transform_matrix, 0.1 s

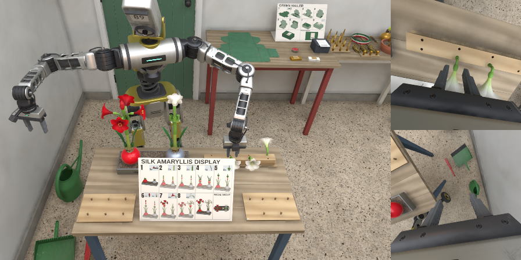R 191 -584 269, 0 0 -100, -45 -89 0, 64. L 477 298 109, -6 2 -100, 29 96 0, 32. Base. Camera 1398 -250 1254, -68 25 -68, 32 95 3
right matrix: 0.892 -0.451 0.001 0.191 -0.451 -0.892 0.000 -0.584 0.001 -0.001 -1.000 0.269; gripper: 0.064
left matrix: -0.955 0.290 -0.058 0.477 0.290 0.957 0.019 0.298 0.061 0.002 -0.998 0.109; gripper: 0.032
base: 0.000 0.000 0.000

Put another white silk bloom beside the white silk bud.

left matrix: -0.955 0.291 -0.057 0.476 0.290 0.957 0.020 0.299 0.060 0.002 -0.998 0.092
